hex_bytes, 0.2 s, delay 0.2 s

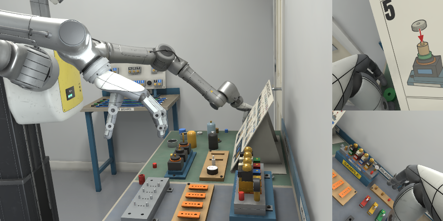R -91 229 761, 0 100 0, 100 0 -8, 104, tips 9 -10 133, 25 112 135, 7 113 135, -11 113 131. L 379 523 1600, 4 99 -14, -96 0 -27, 23, tips 15 -24 122, 17 -78 124, 7 -47 80, -11 -43 71. Base. Camera 535, -2 24 97, 100 8 0

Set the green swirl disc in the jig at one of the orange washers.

7FC7FE8018008008000008008008008008008008008008008008008007FC7FC801800800800C80800800800800800800800800800800800800800800800
